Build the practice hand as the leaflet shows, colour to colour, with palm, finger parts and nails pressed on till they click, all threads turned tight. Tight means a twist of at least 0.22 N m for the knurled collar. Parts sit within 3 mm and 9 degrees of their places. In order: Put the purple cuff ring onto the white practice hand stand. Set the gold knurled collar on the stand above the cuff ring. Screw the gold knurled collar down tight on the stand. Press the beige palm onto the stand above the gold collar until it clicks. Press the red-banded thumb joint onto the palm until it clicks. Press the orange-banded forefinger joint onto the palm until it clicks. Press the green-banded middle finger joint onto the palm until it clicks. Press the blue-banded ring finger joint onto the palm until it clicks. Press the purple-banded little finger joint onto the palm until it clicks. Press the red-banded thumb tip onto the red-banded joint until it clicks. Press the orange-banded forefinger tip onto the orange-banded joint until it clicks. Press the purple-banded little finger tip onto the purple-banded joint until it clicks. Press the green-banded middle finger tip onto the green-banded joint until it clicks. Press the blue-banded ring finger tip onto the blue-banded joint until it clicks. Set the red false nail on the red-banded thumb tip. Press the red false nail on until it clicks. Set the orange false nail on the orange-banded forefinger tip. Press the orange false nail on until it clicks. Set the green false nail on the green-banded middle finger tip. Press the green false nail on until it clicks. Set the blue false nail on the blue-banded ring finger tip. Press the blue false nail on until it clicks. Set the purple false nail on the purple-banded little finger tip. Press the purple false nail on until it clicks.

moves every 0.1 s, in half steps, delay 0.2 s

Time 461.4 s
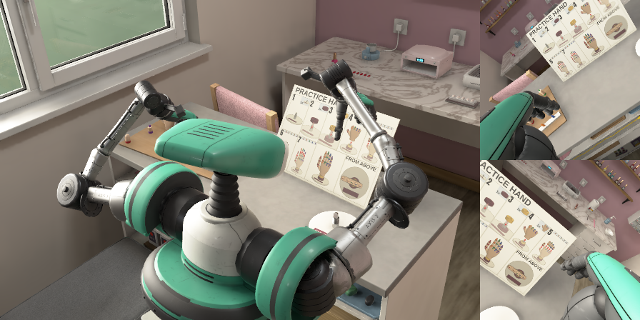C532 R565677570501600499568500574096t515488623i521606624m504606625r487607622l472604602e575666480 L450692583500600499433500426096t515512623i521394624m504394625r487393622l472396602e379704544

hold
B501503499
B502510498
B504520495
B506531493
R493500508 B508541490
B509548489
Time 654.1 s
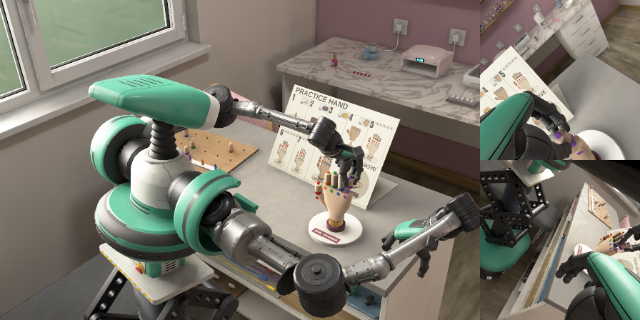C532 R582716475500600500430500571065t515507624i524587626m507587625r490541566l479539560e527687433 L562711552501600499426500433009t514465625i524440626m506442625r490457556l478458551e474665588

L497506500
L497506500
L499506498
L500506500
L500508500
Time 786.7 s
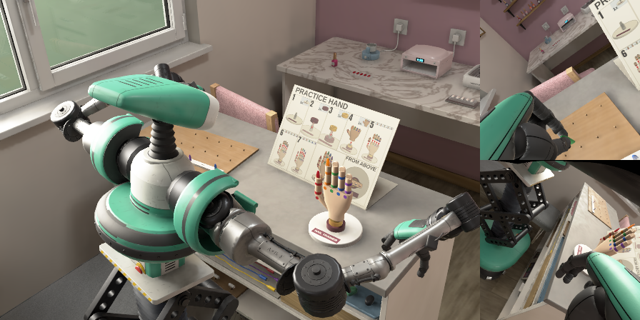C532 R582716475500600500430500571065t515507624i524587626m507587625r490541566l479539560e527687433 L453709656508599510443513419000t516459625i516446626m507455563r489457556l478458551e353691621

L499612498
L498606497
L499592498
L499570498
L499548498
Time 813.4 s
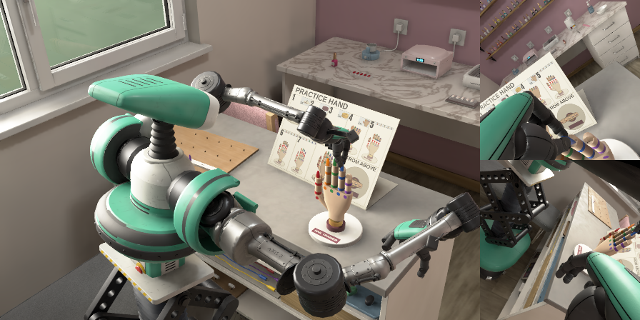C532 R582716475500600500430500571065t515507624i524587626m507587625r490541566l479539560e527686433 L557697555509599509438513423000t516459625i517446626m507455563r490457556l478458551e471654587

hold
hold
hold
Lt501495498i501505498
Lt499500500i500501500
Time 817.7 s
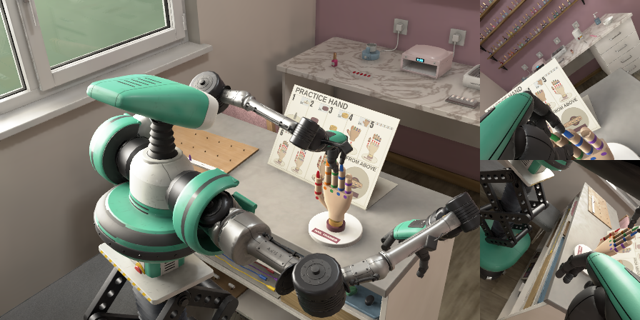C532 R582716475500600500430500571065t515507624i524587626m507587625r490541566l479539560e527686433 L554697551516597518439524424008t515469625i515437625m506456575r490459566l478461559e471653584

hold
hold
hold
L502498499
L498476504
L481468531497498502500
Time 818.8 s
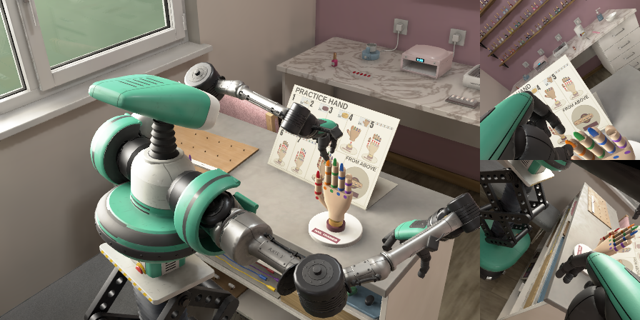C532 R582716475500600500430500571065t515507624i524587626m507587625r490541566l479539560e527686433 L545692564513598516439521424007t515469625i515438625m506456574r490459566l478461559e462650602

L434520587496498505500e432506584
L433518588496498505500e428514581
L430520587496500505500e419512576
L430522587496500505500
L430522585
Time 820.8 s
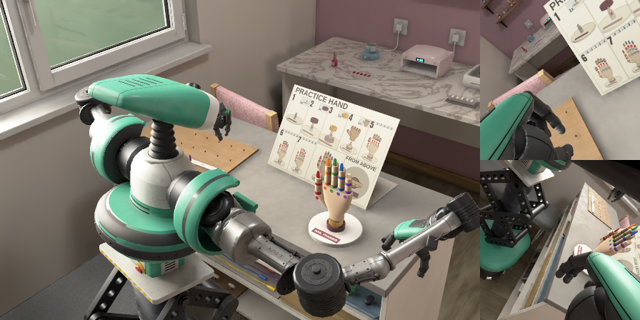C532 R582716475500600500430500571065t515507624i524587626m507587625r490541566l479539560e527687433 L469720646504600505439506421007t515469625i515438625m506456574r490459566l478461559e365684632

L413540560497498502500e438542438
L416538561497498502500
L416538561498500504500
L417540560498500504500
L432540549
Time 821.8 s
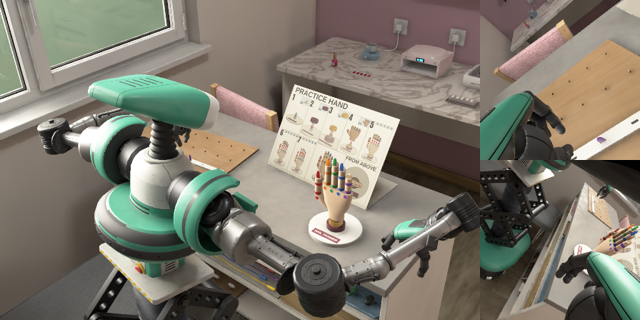C532 R582716475500600500430500571065t515507624i524587626m507587625r490541566l479539560e527687433 L434740672500600500440500420007t515469625i515438625m506456574r490459566l478461559e345695610

hold
hold
B500497500
B500487500
B500477500
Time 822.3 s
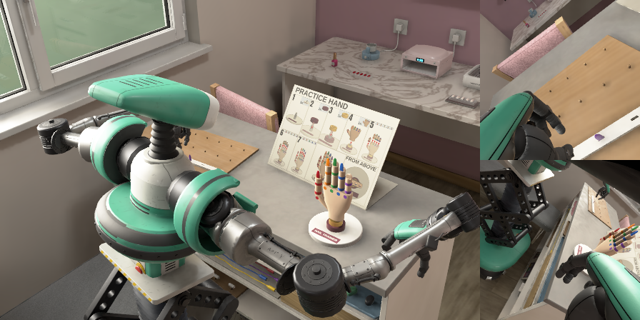C532 R582716475500600500430500571065t515507624i524587626m507587625r490541566l479539560e528687433 L435741672500600500440500420007t515469625i515438625m506456574r490459566l478461559e345695610

B500473500
B500480500
hold
hold
hold
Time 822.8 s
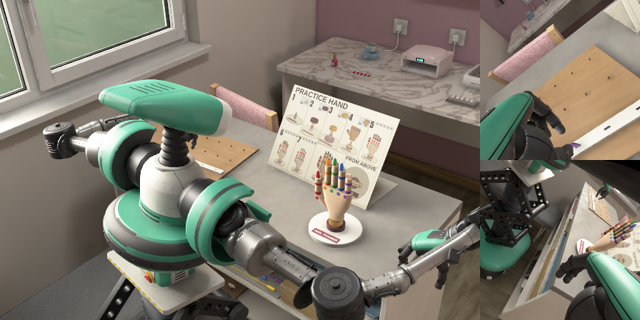C532 R590717466499600501430499571065t515507624i524587626m507587625r490541566l479539560e534687425 L442740663500600501440500420007t515469625i515438625m506456574r490459566l478461559e351695603

hold
hold
hold
hold
hold
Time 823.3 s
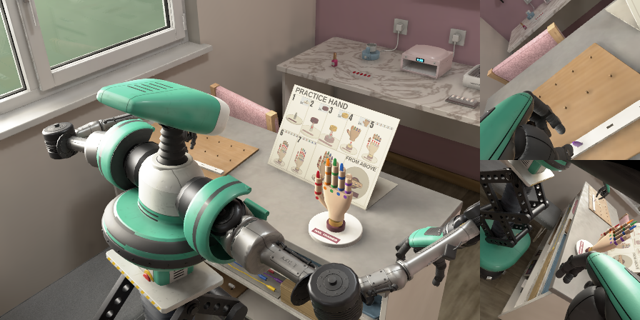C532 R589716467500600500430500571065t515507624i524587626m507587625r490541566l479539560e534687425 L441741664500600500440500420007t515469625i515438625m506456574r490459566l478461559e351695603

hold
hold
L503512498500502500500
L503526498500504500500
L502534499
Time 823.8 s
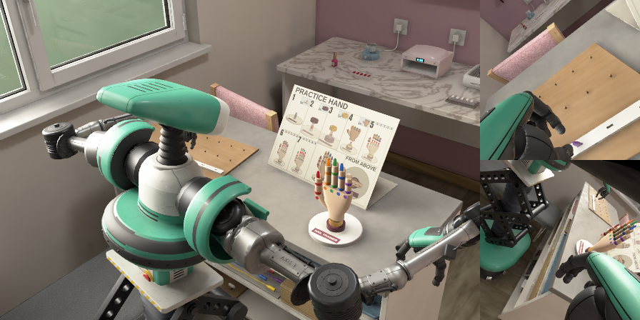C532 R588716468500600500430500571065t515507624i524587626m507587625r490541566l479539560e534687425 L441742665500600500440500420007t515469625i515438625m506456574r490459566l478461559e351695603

L499530498
L500518500
hold
L500500500
hold
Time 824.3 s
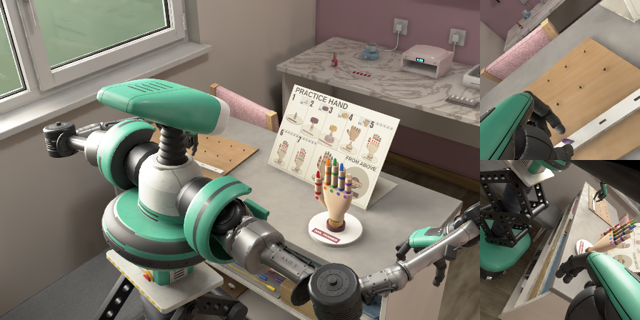C532 R588716468500600500430500571065t515507624i524587626m507587625r490541566l479539560e534687425 L442748664500600500439500421007t515469625i515438625m506456574r490459566l478461559e351694603

Lt500496499i500502500
Lt500494499i501504500
Lt500494500
Li500504500
Lt500497500i500504500
Lt499495500i500504500
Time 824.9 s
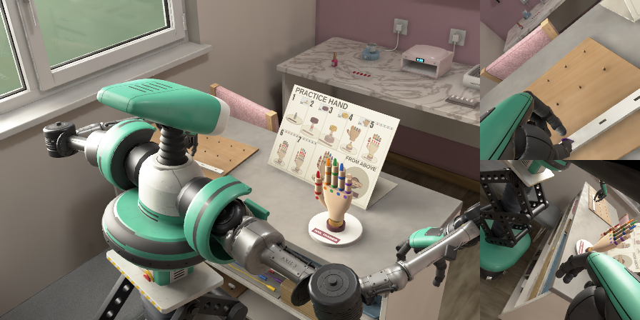C532 R588716468500600500430500571065t515507624i524587626m507587625r490541566l479539560e534687425 L441748664500600500439500421000t515463625i516442625m506456574r490459566l478461559e351694603

Li501505500
Lt500496500i501505500
Lt500497499i500502499
Lt501493497i501506497m500500498r500500498l501500499
Lt501490496i501508496m500500497r500500497l501500497
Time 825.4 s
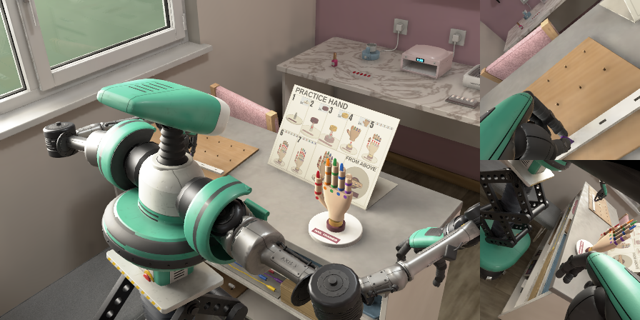C532 R588716468500600500430500571065t515507624i524587626m507587625r490541566l479539560e534687425 L441748664500600500439500421000t515460625i516446626m506456574r490459566l478461559e351694603

Lt501491497m500500497r500500497
L500498500m500500497r500500497l501500497
L498486501m500500497r500500497
L502470499m500500497r500500497l500500498
L513454488
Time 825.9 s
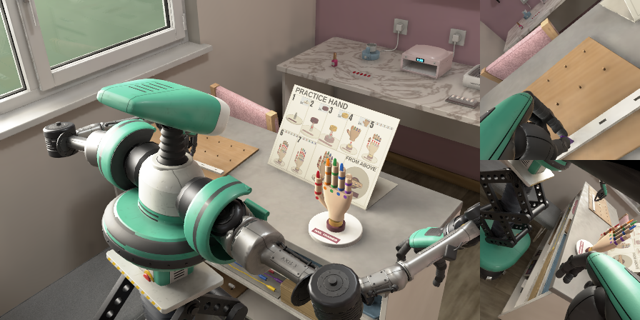C532 R588716468500600500430500571065t515507624i524587626m507587625r490541566l479539560e534687425 L441747664500600500439500421000t515459624i516446625m506456570r490460562l479461555e351694603

L530442473m500500497r500500497l500500498e509502513
L553442454e516498526
L570446440500502500500m500500497r500499497l500499498e525488539
L579448431e535482549
L579450428500502500500m500500497l500499499
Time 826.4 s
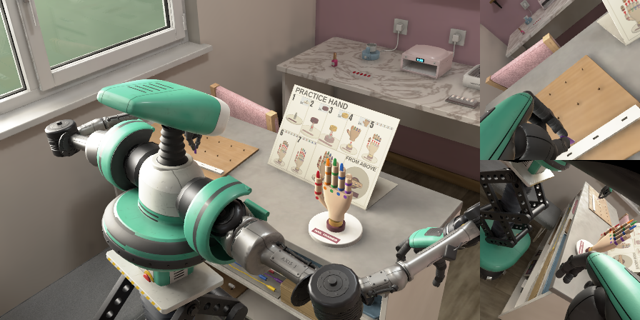C532 R588716468500600500430500571065t515507624i524587626m507587625r490541566l479539560e534687425 L451734656500600500439500421000t515459624i516446625m506456566r490459558l479460553e354693608

L580448430r499499499l500499499
L580450430499502498500
L582450429
L579450428500502500500m500499499r500499499
L581450427500502500500
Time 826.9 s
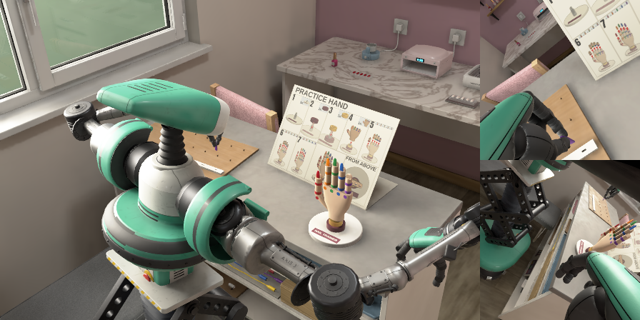C532 R588716468500600500430500571065t515507624i524587626m507587625r490541566l479539560e534687425 L471721637501600501438501422000t515459624i516446625m506456563r490458557l478459551e369684623

L581452427
L581454427500502500500e606438535
L579454428502502499500e607436522
L579456428502502499500e610436509
L581458427e610440499
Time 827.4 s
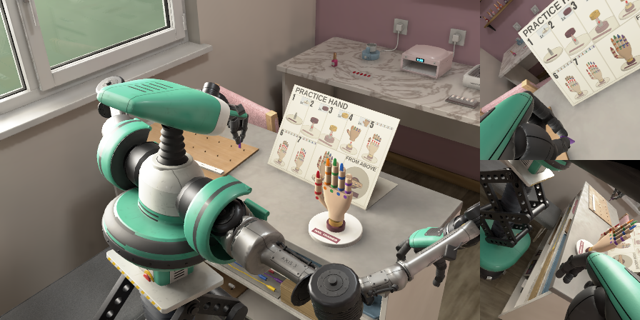C532 R588716468500600500430500571065t515507624i524587626m507587625r490541566l479539560e534687425 L491709617501600502436502423000t515459624i516446625m506455563r490457556l478459551e396669633

L582458426499502498500e612446488
L582460426e608452479
L583460428500504497500e605456468
L582464426e602462461
L582464426e599466453
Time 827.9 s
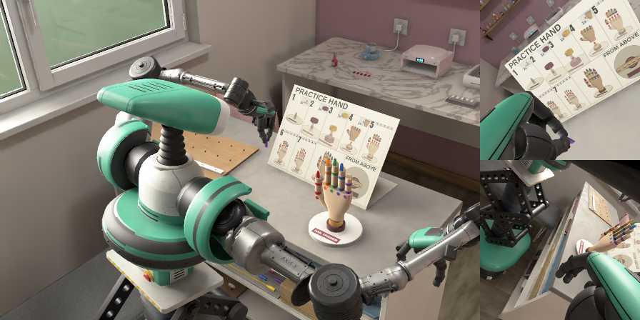C532 R588716468500600500430500571065t515507624i524587626m507587625r490541566l479539560e534687425 L512699598501600502435502424000t515459624i516446625m506455563r490457556l478459551e425655629

L582466426502502499500e596470445
L584466425e590472437
L583468423500502497500
L582468426500502497500
L582468426
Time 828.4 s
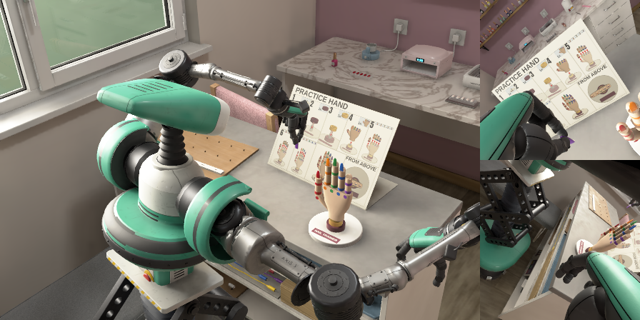C532 R588716468500600500430500571065t515507624i524587626m507587625r490541566l479539560e534687425 L533690577501600502434502425000t515459624i516446625m506455563r490457556l478459551e450647614

L582468426502502496500e570490413
L584468425e564494404
L583476428502502496500e560504402
L575490433e554514407
L550528457500502497500e535520445
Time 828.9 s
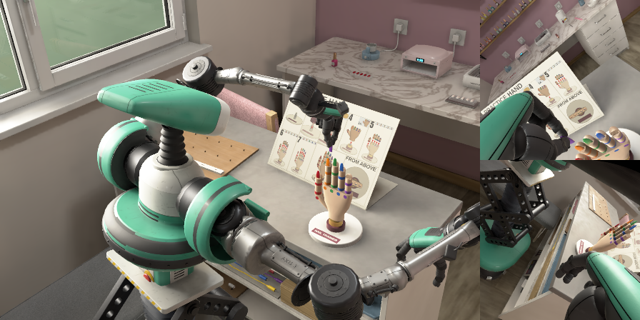C532 R588716468500600500430500571065t515507624i524587626m507587625r490541566l479539560e534687425 L555683557501600502433503426000t515459624i516446625m506455563r490457556l478459551e469646590

L524562482
L507566500
L501548504
L500526503t502491497
hold
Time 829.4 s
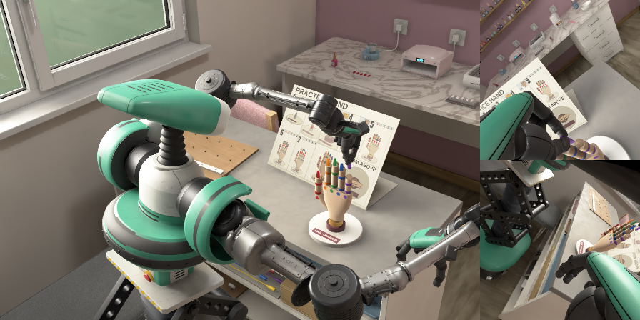C532 R588716468500600500430500571065t515507624i524587626m507587625r490541566l479539560e534687425 L561695551502600502432503426000t515459624i516446625m506455563r490457556l478459551e475652584

hold
hold
L497502500503496498500
L496504498508492497500
L496504495509490496500e506506488
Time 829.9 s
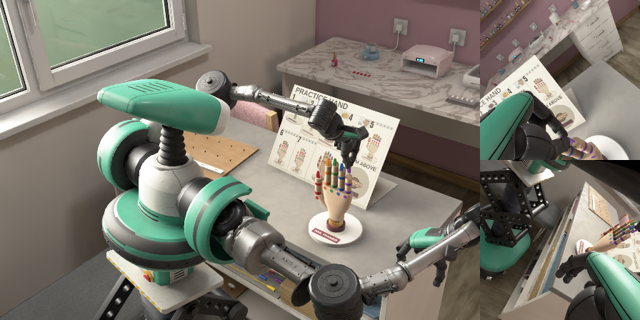C532 R588716468500600500430500571065t515507624i524587626m507587625r490541566l479539560e534687425 L562696551503600503433504426000t515459624i516446625m506455563r490457556l478459551e475652584

L496504495508492494500
L499508498505494496500
L498510501
L500512503
L501512502
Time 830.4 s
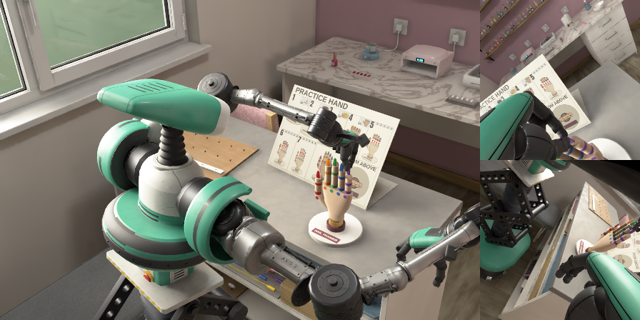C532 R588716468500600500430500571065t515507624i524587626m507587625r490541566l479539560e534687425 L561698551506599509438510422000t515459624i516446625m506455563r490457556l478459551e476653582

L501510502
L500508500
L500506500
L500506500
L500506500
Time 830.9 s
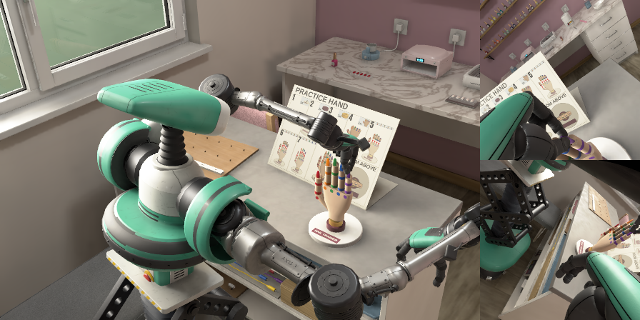C532 R588716468500600500430500571065t515507624i524587626m507587625r490541566l479539560e534687425 L561701551506599509438510422000t515459624i516446625m506455563r490457556l478459551e476654583

L498506501
hold
hold
hold
Lt501496499i500504499
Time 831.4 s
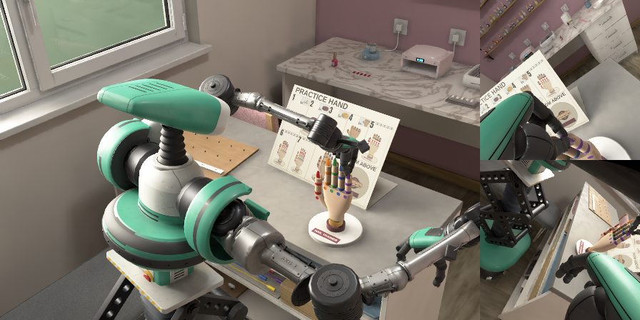C532 R588716468500600500430500571065t515507624i524587626m507587625r490541566l479539560e534687425 L561702551506599509438510422000t515459624i516446625m506455563r490457556l478459551e476655583

Lt499500500i500501500
Lt500501500i500499500
Lt500501500i500498500
Lt501502500i500498500
Lt500503500i499497500
Lt500508500i499493500m500501504r500500503l500500502
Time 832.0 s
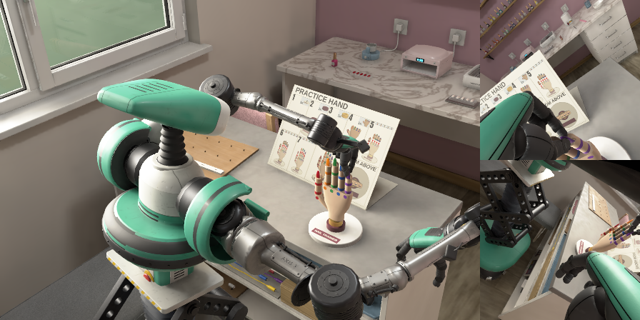C532 R588716468500600500430500571065t515507624i524587626m507587625r490541566l479539560e534687425 L561702551506599509438510422000t515461625i516444625m506455562r490457556l478459551e476655583

Li499495500m500500505r500501504l500501503
Li499496500m500501504r500502507l501502506
Lm500502505
Li500499500m500502505r500500503l500500503
Lm500500502r500500502l500500502
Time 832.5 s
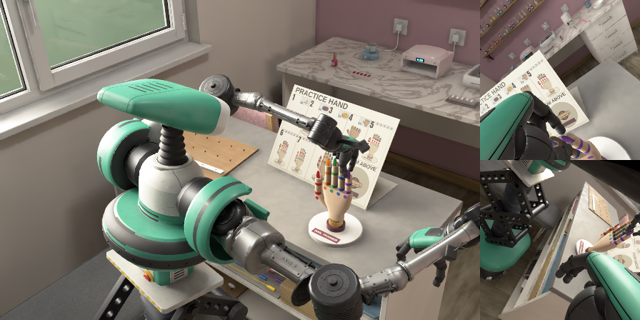C532 R588716468500600500430500571065t515507624i524587626m507587625r490541566l479539560e534687425 L561702551506599509438510422007t515468625i515438625m506456568r490459563l479461557e476655583

L499494498502500499500m500500502r500500502l500500502
L496484495506502495500m500500502
L493478490509502491500m500500502r500500501
L489480485509500491500m500500502
L489488485509500491500m500499502
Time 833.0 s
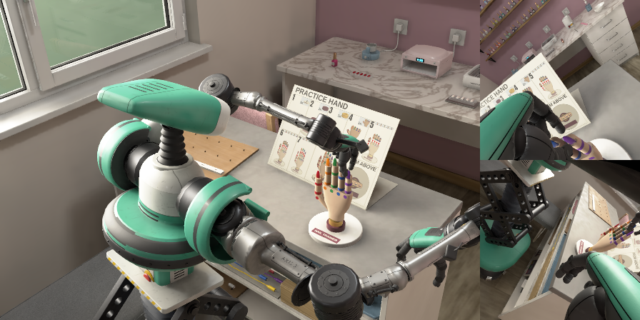C532 R589716468500600500430500571065t515507624i524587626m507587625r490541566l479539560e534687425 L561699550509599512438515423007t515469625i515437625m506457572r490459565l478461559e476653583

L491496487507500493500
L491500491505500496500
L495502496
hold
L500500500500500500500
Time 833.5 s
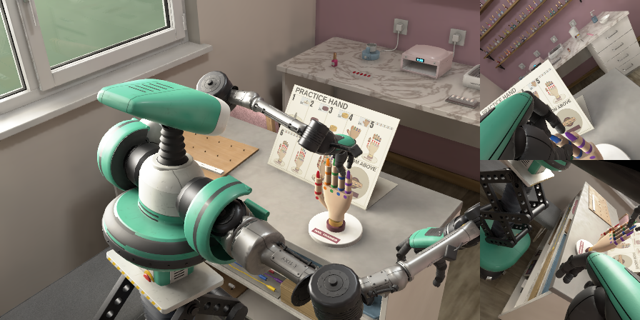C532 R588716468500600500430500571065t515507624i524587626m507587625r490541566l479539560e534687425 L559698548514598517439522424007t515469625i515437625m507456574r490459565l478461559e475652581

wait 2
L500504500
L501508502
L500510503e505512506
L498510501e506516508
L500512500e506518508
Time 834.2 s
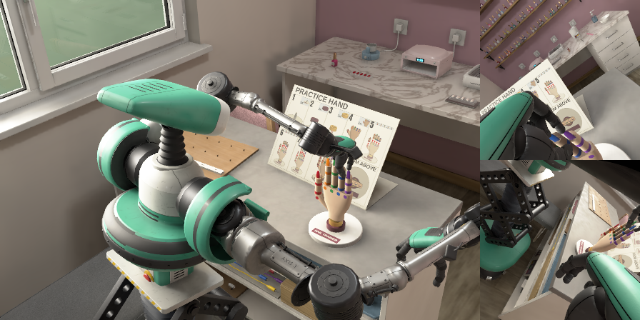C532 R588716468500600500430500571065t515507624i524587626m507587625r490541566l479539560e534687425 L559700548514598517439522424007t515469625i515437625m507456574r490459565l478461559e476653582

L500514500e506516505
L500520500e506516505
L500524500
L500524500
hold
